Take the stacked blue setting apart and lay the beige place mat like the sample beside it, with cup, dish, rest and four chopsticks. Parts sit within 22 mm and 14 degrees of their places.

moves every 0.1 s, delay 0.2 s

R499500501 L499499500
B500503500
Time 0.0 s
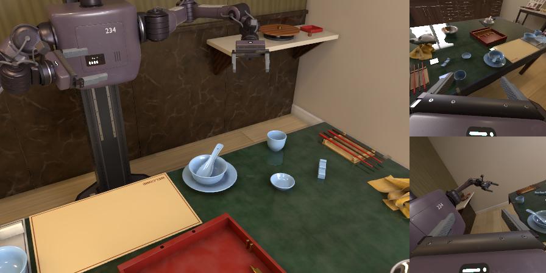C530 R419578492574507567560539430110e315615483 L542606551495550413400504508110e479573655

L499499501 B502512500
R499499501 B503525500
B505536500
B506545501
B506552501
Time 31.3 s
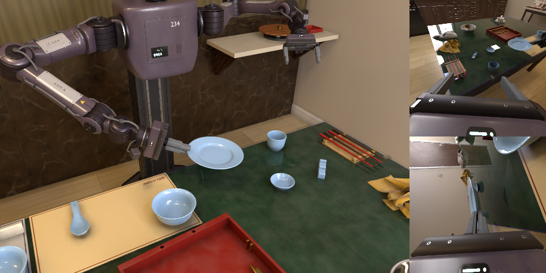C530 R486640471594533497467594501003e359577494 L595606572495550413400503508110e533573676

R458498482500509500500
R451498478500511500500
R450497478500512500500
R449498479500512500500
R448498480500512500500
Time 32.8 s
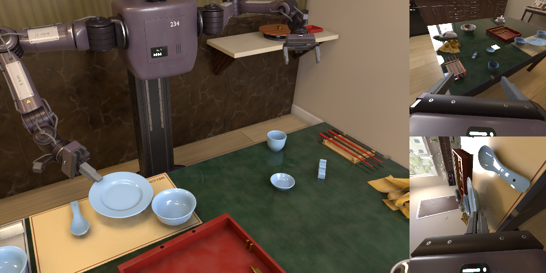C530 R422653446579537452468593520003e336574529 L595606572495550414400504508110e533573676

R500505501499500500540e503501493
R500501502499500500540e501500497
R500499501500500500540
R499499501500500500535
hold
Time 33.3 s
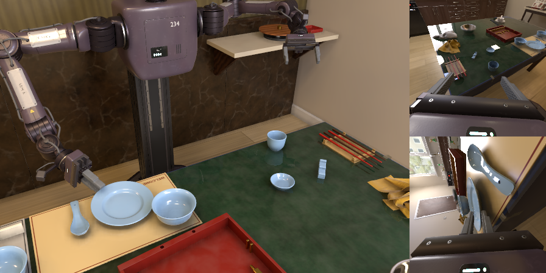C530 R422659446579537452468593519024e339574521 L595606572495550413400504508110e533573676

hold
R500500501
hold
hold
R496499503
R491496506
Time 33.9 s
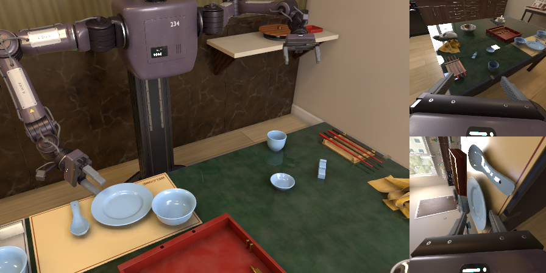C530 R422658446579537452468593519052e339574521 L595606572495550413400504508110e533573676

R487490509e494492514
R486482509e493489520
R490472506
R495463503
R497460502
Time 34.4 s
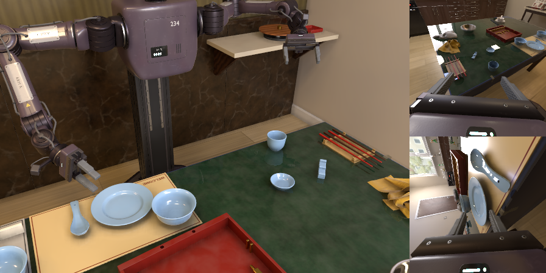C530 R417654449579537452468593519052e336571528 L595606572495550413400504508110e533573676

R497463503
R497473503
R498484502
R499492500
hold
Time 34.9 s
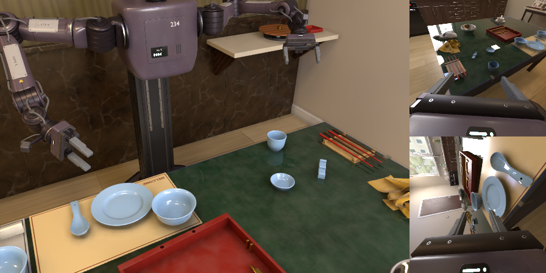C530 R415636451579537452468593519052e333565542 L595606572495550413400504508110e533573676

hold
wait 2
R500500501
R501500501
hold
hold
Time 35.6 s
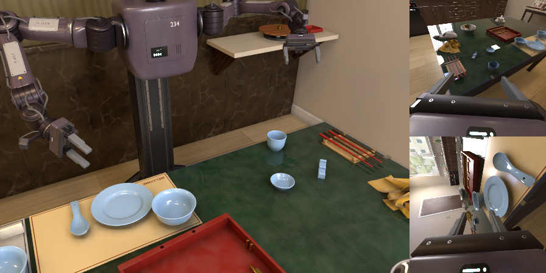C530 R415634450579537452468593519052e333564543 L595606572495550413400504508110e533573676

hold
B502502500
B509508500
B518517500
B527527500
B534534500
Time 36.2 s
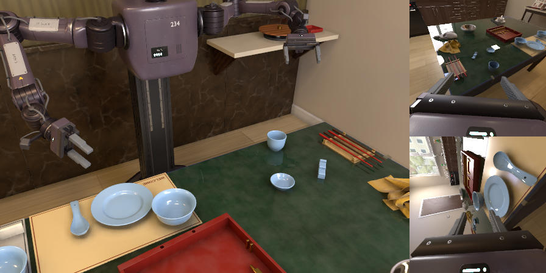C530 R416634450579537452468593519052e335564542 L596605572495550413400504507110e535573675

B539539500
B543542499
B544543499
B543542500
B540539500
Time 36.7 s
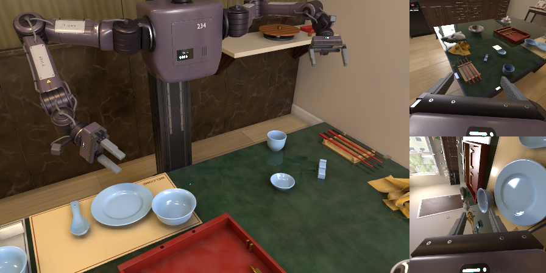C530 R443634442579537452468593519052e361564534 L623606564495550413400504508110e561573667

B535535500
R498499501 B528528500
B521520500
B512511499
hold
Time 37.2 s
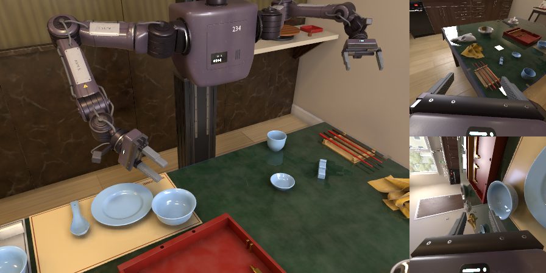C530 R471634433579538452468593519052e389564526 L652606555495550414400503508110e589573659

hold
hold
hold
hold
hold
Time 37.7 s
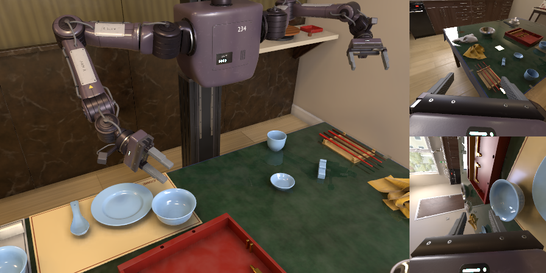C530 R473634433579537451468593519052e392564525 L654605554495550413400504508110e592573657

hold
hold
R504500502499498502540
R512501503498496504500
R523502505497494507500
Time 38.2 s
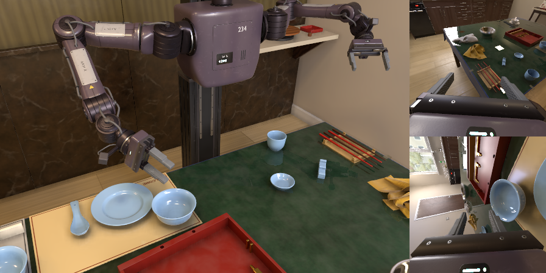C530 R474634432579537452468593519052e392564524 L655606553495550414400503508110e593573657

R531503507496492510500
R536504508496490512500
R537505508496489513500
R537504509495488513500
R536504510494488513500
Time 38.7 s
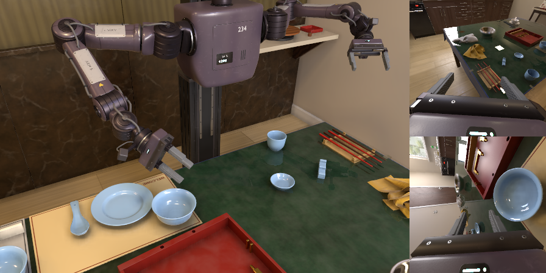C530 R488635435579547459452587509052e394565517 L655606553495550413400504508110e593573657

R535504511494489513500
R534503512494489513500
R534503513493489513500
R533503513493489512500
R531503513493489512500
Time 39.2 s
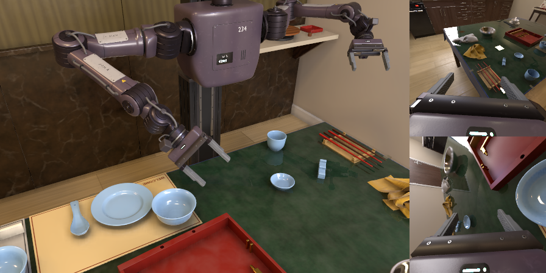C530 R508638440572562471432572487092e399571501 L655606553495550414400504508110e593573657

R530504513493489512500
R530504514493489512500e530509465
R529503515493490512500
R527502516493490512500
R526503517493489513500
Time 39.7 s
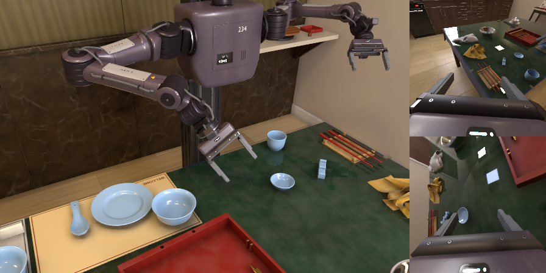C530 R526641447562575476423552463092e411577483 L655606553495550414400504508110e593573657

R526503517493489513500
R525503517493489512500
R524502518493489512500
R523503518493490513500
R523505517493490512500e557492486
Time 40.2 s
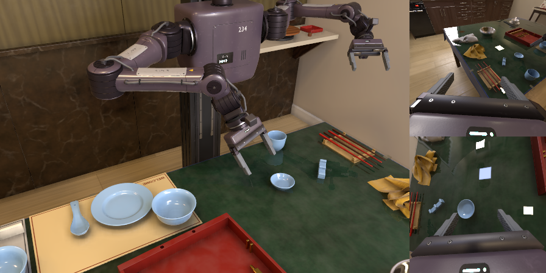C530 R541643456547585477424526441092e434580466 L655606553495550414400503508110e593573657

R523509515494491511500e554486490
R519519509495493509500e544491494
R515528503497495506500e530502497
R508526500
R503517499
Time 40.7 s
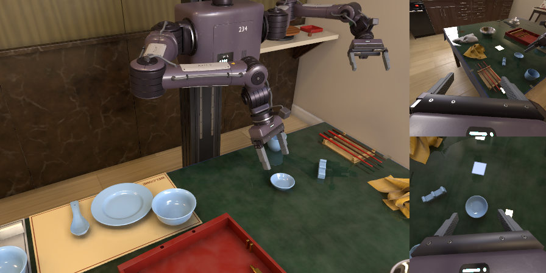C530 R555648464532591473432502426092e463575459 L655606554495550413400503508110e592573657

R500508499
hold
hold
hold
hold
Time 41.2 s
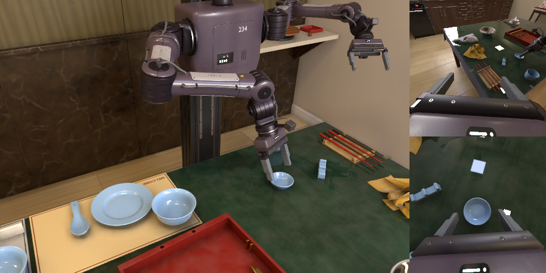C530 R557656463531591473434500425092e467578459 L655606553495550413400503508110e592573657

hold
R497498507
R494497515
R491497524
R488499530e507494501
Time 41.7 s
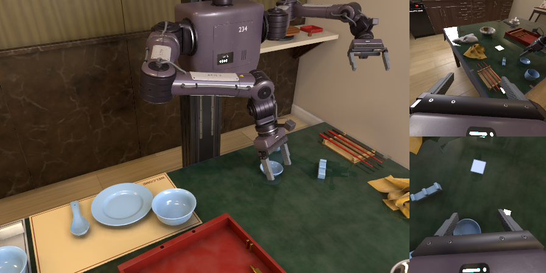C530 R557656464531591473434500425092e467578459 L655606553495550413400503508110e592573657

R490501527500499501500e510488499
R493502518e508493499
R496502509e504499499
hold
hold
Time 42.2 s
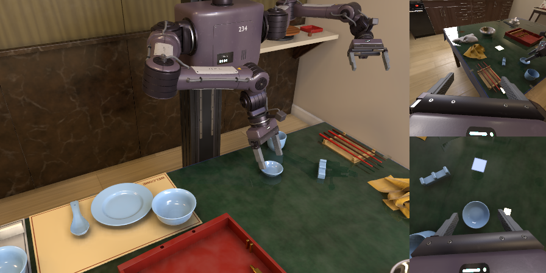C530 R553656477531591473434500424092e470576459 L655606554495550413400503508110e592573657

hold
R499504501
R499509503
R501514501
R503516498
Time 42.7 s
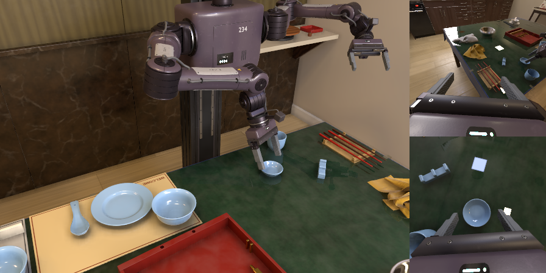C530 R552658478530591473434500424092e470576459 L655606553495550413400503508110e592573657

R504514498
R503510498
R500505499
hold
hold
